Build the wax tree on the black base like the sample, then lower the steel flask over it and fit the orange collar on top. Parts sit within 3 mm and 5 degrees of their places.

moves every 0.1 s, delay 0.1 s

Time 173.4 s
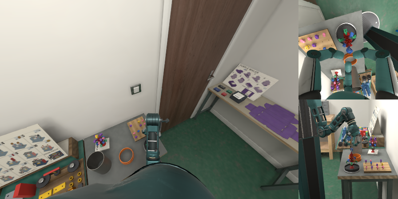C547 R507669328494599487475485404025t500479636i519511637m482510636e507649265 E520547

R500500500500499498500
hold
hold
Rt500499501m499500500
Rt500493507i506503506m494504506
Rt500476515i523513516m477514516
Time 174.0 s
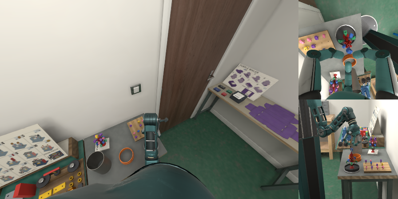C547 R506669328497599486476486404026t500479637i519511637m482510637e506648265 E520547

Rt500456517i539523517m461523517
Rt500447510i547527510m453527510
Rt500460502i533519502m467519502
hold
Rt500492498i508504498m492505498
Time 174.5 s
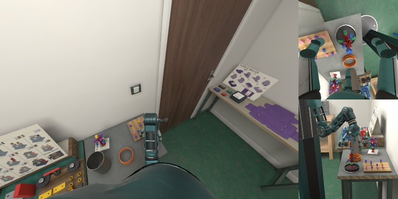C547 R506669328497599486476486404140t500421654i568539654m433539654e506648265 E520547

hold
Rt500498500
Rt500498500
Rt500510500i496498500m504498500
Rt500513500i491495500m509495500
Ri491495500m510494500
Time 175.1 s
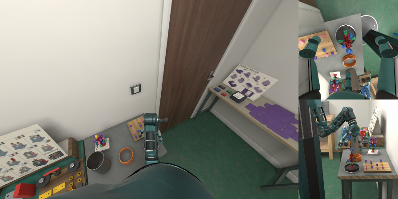C547 R506669328497599486476486404148t500417653i572542653m428542653e506648265 E520547

Rt500508499i491495499m509495499
Rt500505499i491495499m509495499
Rt500505500i491495500m510494500
Rt500505500i490494500m511494500
Rt500506500i489494500m511494500
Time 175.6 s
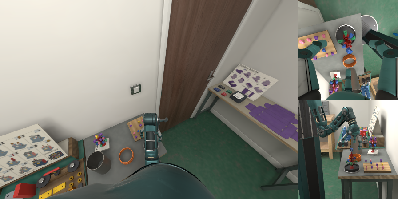C547 R506669328497599486476486404116t500432652i557533652m443533652e506648265 E520547

Rt500507500i490494500m510494500
Rt500508500i490494500m511494500
Rt500508500i490494500m511494500
Rt500508500i490494500m510494500
Rt500509500i490494500m510494500
